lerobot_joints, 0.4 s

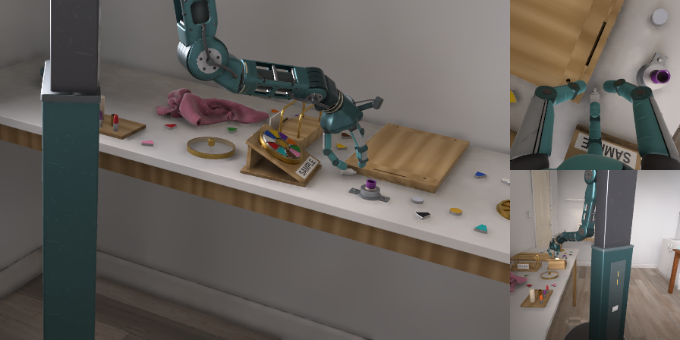R joints -10 5 77 37 -31 112, 534 100 44, 42 -4 -91, -62 -74 -26, 36, tips 0 -24 153, 21 12 152, -26 15 154. Torso joints 809. Base. Camera -106 -1676 761, 20 90 -38, 98 -18 9
{"j1.pos": -10.2, "j2.pos": 4.8, "j3.pos": 77.2, "j4.pos": 37.2, "j5.pos": -31.4, "j6.pos": 111.8, "grip.pos": 24, "thumb_x.pos": 0.0, "thumb_y.pos": -24.5, "thumb_z.pos": 152.5, "index_x.pos": 20.8, "index_y.pos": 12.0, "index_z.pos": 152.5, "middle_x.pos": -25.9, "middle_y.pos": 14.9, "middle_z.pos": 154.1, "t1.pos": 808.9, "forward.pos": 0.0, "left.pos": 0.0, "turn_left.pos": 0.0}

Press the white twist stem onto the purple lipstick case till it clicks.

{"j1.pos": -11.8, "j2.pos": 6.1, "j3.pos": 74.7, "j4.pos": 36.5, "j5.pos": -29.4, "j6.pos": 112.9, "grip.pos": 23, "thumb_x.pos": 0.0, "thumb_y.pos": -23.9, "thumb_z.pos": 152.6, "index_x.pos": 20.8, "index_y.pos": 11.7, "index_z.pos": 152.8, "middle_x.pos": -22.0, "middle_y.pos": 12.9, "middle_z.pos": 152.8, "t1.pos": 809.0, "forward.pos": 0.1, "left.pos": 0.0, "turn_left.pos": 0.0}
